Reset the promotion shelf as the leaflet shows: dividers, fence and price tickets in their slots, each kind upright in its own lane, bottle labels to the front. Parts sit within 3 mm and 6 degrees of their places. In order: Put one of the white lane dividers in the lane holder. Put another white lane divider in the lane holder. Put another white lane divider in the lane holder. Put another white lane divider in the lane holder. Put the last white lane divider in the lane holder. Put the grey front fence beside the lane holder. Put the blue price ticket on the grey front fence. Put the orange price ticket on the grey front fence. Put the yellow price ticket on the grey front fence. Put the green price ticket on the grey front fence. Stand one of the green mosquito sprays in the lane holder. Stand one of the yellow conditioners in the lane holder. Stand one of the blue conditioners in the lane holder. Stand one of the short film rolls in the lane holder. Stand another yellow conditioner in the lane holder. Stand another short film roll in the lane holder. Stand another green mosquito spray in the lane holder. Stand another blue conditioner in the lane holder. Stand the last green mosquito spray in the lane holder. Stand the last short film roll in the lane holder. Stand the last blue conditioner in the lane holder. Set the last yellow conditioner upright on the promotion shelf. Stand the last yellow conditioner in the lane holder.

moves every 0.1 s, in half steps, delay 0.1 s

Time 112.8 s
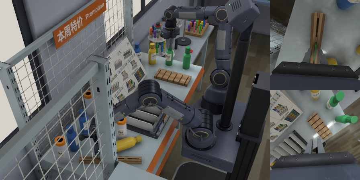C540 R542757660500600500587500550014e609683621 L447815492501600500503500600026e506705487

L503498499500500500474
hold
hold
hold
hold
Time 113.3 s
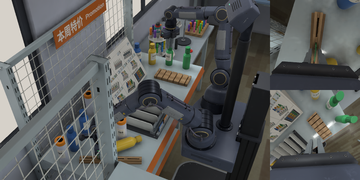C540 R543757660500600500587500550014e609683621 L448815492501600500503500600013e506705487

hold
hold
hold
L502468501
L502436501
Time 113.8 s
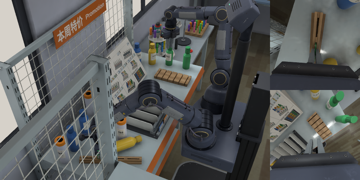C540 R543757660500600500587500550014e609683621 L448815492501600500503500600003e506705487

L505404504501496503500
L511386509500492500500
L522376520500486500500
L533384529500480500500
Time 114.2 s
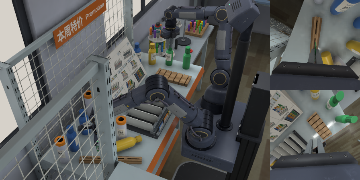C540 R543757660500600500587500550014e609683621 L448796494500600500500500600003e515696486

L549398544501478498500
L563408561501476498500
L575432575499476497500
L585454583498476499500
